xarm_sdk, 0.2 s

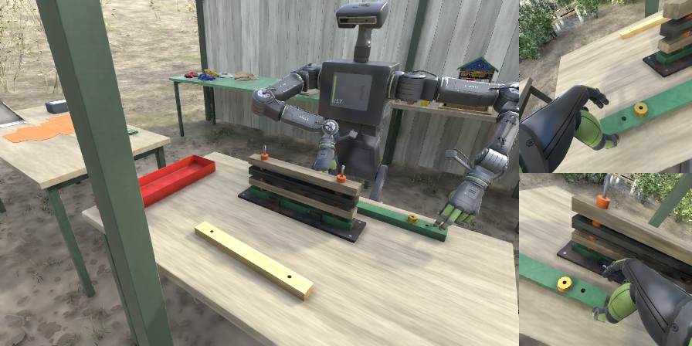R 377 72 849, 0 31 -95, 100 0 0, 64, tips 15 7 124, 24 86 125, 6 86 125, -10 40 66, -22 39 60. L 374 448 848, 1 -31 -95, -100 -1 0, 63, tips 15 -8 124, 24 -86 125, 7 -86 126, -10 -40 66, -21 -39 59. Base. Camera 1331 424 1399, -72 -52 -45, -59 81 0
right.set_servo_cartesian([377.1, 71.8, 849.2, -179.9, -17.9, 89.8])
right.set_gripper_position(565)
right.move_thumb(15.1, 7.4, 124.0)
right.move_index(23.6, 86.1, 125.4)
right.move_middle(6.0, 86.3, 125.3)
right.move_ring(-10.0, 40.1, 66.0)
right.move_little(-21.7, 38.9, 59.6)
left.set_servo_cartesian([373.9, 447.8, 848.4, -179.9, -17.9, -89.3])
left.set_gripper_position(558)
left.move_thumb(15.1, -7.9, 124.1)
left.move_index(23.9, -85.6, 125.3)
left.move_middle(6.6, -86.3, 125.6)
left.move_ring(-9.9, -40.4, 65.8)
left.move_little(-21.3, -38.9, 59.1)
base.move(0.0, 0.0, 0.0)

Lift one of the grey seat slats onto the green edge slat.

right.set_servo_cartesian([380.3, 43.4, 880.3, -179.8, -17.8, 89.8])
right.set_gripper_position(562)
right.move_thumb(15.0, 7.6, 124.0)
right.move_index(23.6, 85.9, 125.4)
right.move_middle(6.0, 86.1, 125.3)
right.move_little(-21.5, 38.9, 59.7)
left.set_servo_cartesian([377.0, 418.7, 881.0, -179.9, -18.0, -89.4])
left.move_thumb(15.1, -7.3, 124.5)
left.move_index(24.3, -86.1, 125.4)
left.move_middle(6.5, -86.1, 125.5)
left.move_little(-21.1, -39.0, 59.3)
base.move(-0.1, 0.0, 0.0)
